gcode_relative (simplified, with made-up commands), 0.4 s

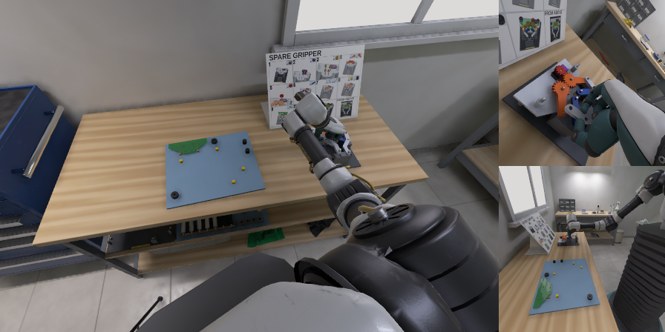R 401 -591 878, -5 -4 -100, -18 -98 4, 3, tips 19 33 107, 19 58 108, 7 45 62, -10 43 56, -22 42 51. Base. Head -31 53. Camera 60 -44 1493, 51 -31 -80, -52 -85 0

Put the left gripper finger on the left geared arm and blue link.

G91 G1 X-0.3 Y-0.2 Z-7.0 A0.5 B0.1 C0.7 S0.0
